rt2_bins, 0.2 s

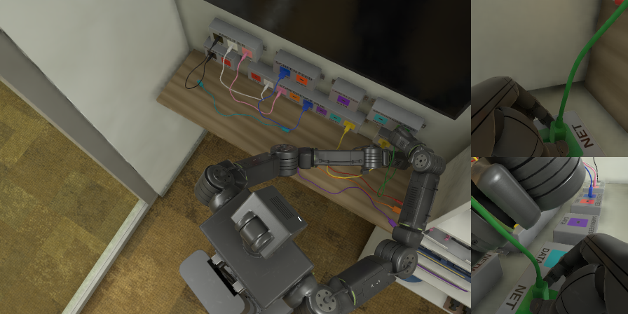R 677 2 1146, 67 26 -69, -38 93 -2, 7, tips 14 26 104, 13 54 106, 6 38 53, -8 36 47, -18 35 43. L 696 -46 996, 69 24 -68, -30 95 3, 7, tips 14 -27 104, 13 -55 107, 6 -38 53, -9 -36 47, -19 -35 43. Base. Camera -23 -137 2504, 16 30 -94, 77 -63 -7

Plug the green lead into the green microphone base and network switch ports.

0 114 115 136 135 119 111 214 128 126 128 128 128 127 128 127 131 128 127 131 128 127 130 115 134 137 126 124 132 214 128 129 128 128 127 128 128 128 132 128 129 131 128 128 130 128 128 128
